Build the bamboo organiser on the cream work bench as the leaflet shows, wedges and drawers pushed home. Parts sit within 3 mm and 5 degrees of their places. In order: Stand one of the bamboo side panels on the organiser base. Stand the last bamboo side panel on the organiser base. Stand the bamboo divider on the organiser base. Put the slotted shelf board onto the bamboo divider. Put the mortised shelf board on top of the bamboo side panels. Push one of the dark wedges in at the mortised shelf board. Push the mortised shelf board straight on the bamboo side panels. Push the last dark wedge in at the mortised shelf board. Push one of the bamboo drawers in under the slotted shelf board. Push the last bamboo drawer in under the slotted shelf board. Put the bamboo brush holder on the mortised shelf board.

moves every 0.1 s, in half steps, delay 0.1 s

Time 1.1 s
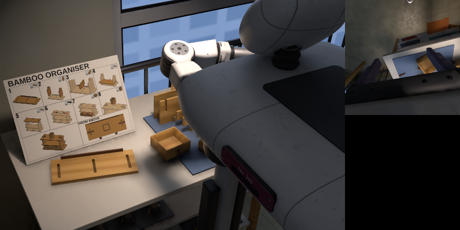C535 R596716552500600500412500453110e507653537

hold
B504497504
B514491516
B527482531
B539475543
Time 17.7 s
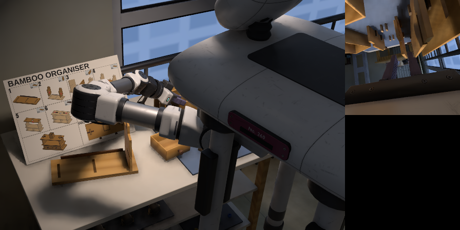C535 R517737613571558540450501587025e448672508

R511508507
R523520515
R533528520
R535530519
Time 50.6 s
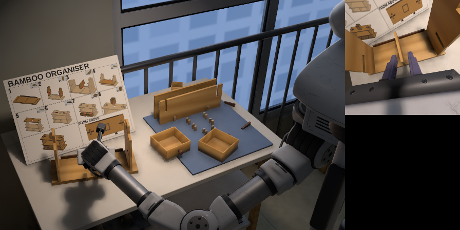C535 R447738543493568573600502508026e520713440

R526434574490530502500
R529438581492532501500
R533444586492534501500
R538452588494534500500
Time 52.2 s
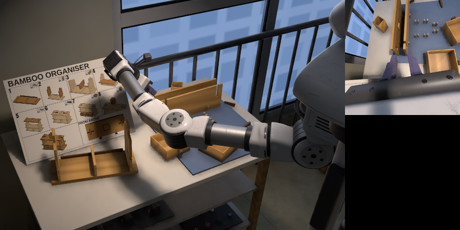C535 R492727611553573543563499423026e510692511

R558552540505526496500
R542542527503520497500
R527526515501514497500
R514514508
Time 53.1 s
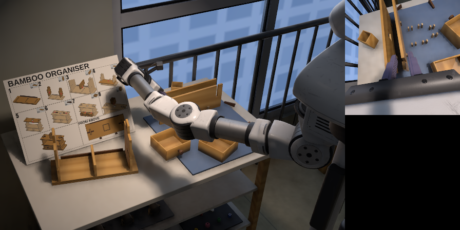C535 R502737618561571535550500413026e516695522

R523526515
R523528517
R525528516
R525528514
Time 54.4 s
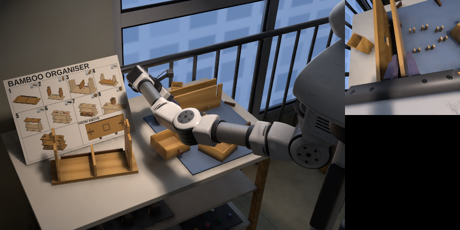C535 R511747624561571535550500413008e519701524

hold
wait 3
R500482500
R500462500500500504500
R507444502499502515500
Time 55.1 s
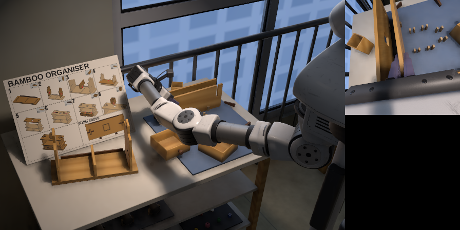C535 R512744624560572535550500413007e518699523

R513440501498502524500
R523440504499504530500
R529446504498504533500
R536450506496504534500
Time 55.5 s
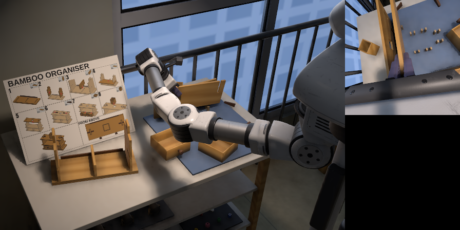C535 R515733624546583533547509412007e513691518

R541452506496506534500
R543454507494506534500e501450513
R545456506494506534500e505450519
R545456506494506534500e510446526
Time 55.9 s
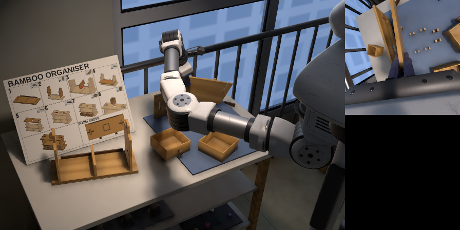C535 R524723625523593528541517410007e513680520

R545456506492508535500e518442530
R550460507490508536500
R550462507489506534500
R550458507489506534500
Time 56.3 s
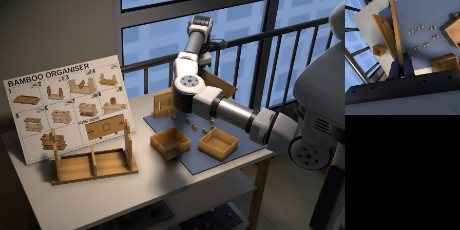C535 R534715626497598521530521407007e518667527

R552462506487506535500
R552466508487506535500
R552468508487506533500
R556470507485506534500
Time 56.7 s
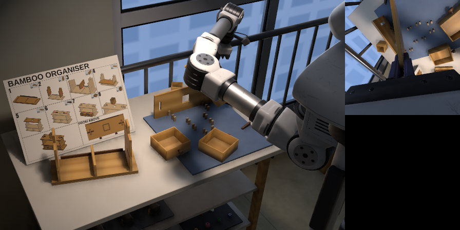C535 R545707628472595513521519404007e529656538

R559472508485506534500
R559480510484506532500
R557490509482504532500
R552510506482504532500
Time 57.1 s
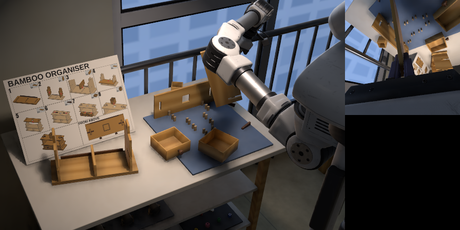C535 R558702629449586504512512401007e545651550

R544524505483504530500
R529532502486504525500e555510537
R513530501488502519500e543502524
R504518500493502511500e526498514
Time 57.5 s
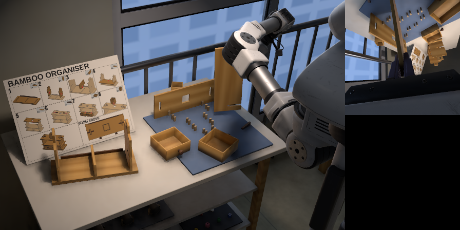C535 R566708630431572495508502400007e557653557

hold
R499500498500500500500
hold
R500500500
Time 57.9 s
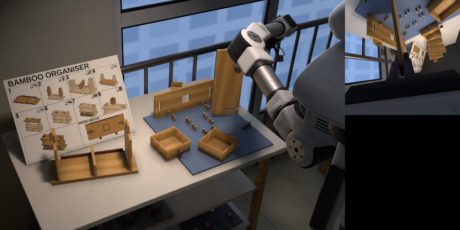C535 R566709630430571495508501400007e558653558

R501510502
R500520500
R500520500499500503500
R500516500
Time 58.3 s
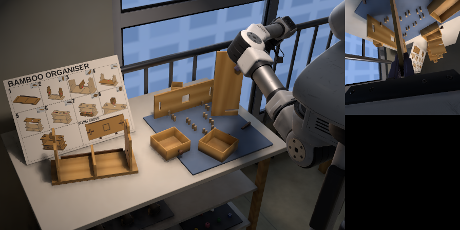C535 R566712630430571495508501400007e558654558

hold
hold
R500504500500500500514
R500504500500500500509
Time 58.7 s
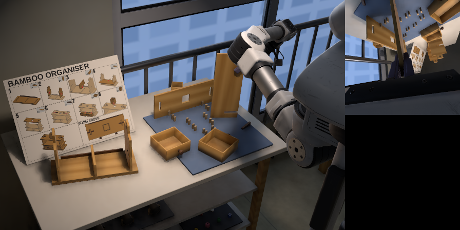C535 R566713630429571495508500400007e559655559

hold
hold
R496498500501500491500
R493492498502500478500
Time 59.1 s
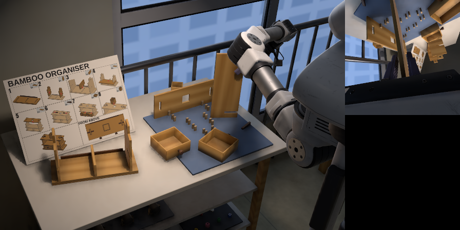C535 R566713630431572495508500400016e558655558

R489486498503500469500
R487484499504500464500
R489486500505500462500
R491488499504500460500
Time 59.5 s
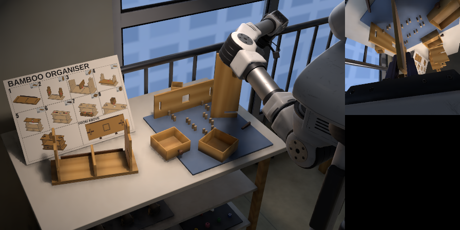C535 R563710630452588497508501400016e548653552

R491492499505500462500
R491492499503500463500
R491494499503500463500
R491498499505500462500
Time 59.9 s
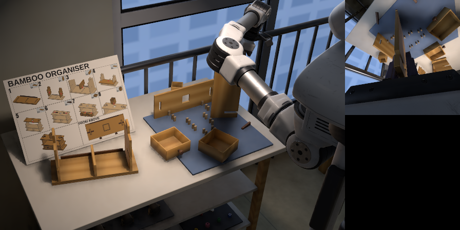C535 R562708630479598499508500400016e539656547

R493500498505500462500
R493500498502500461500
R494502500502500461500
R492504501503500463500
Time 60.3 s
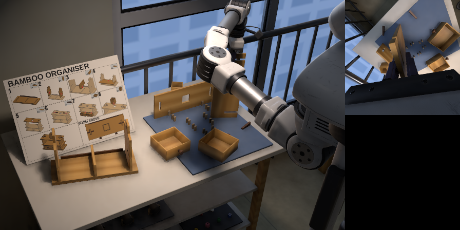C535 R560708629504600500508500400016e532662542

R491506499505500462500
R491506499505500462500
R491508499503500463500
R491512499503500463500
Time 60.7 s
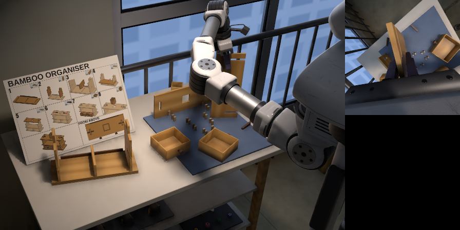C535 R558709629532595503508500400016e527670539

R491516499505500462500
R491516499505500462500
R491518499503500463500
R493520498503500463500
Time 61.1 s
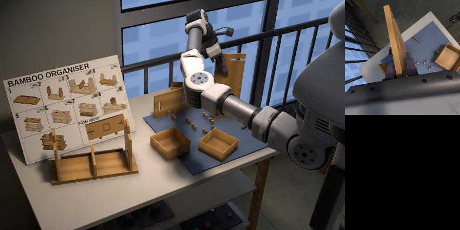C535 R556712629558582505508500400016e524681537

R496520500503500463500
R498520501503500463500
R503520501505500462500
R506520500505500462500
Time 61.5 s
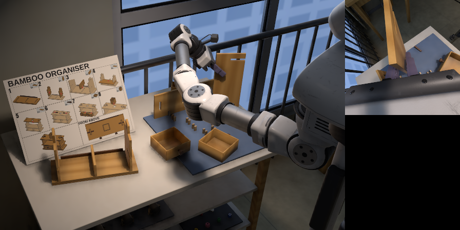C535 R556717629581559507508500400016e526692537

R506520500503500463500
R506522500503500463500
R507520502503500463500
R507520502503500463500
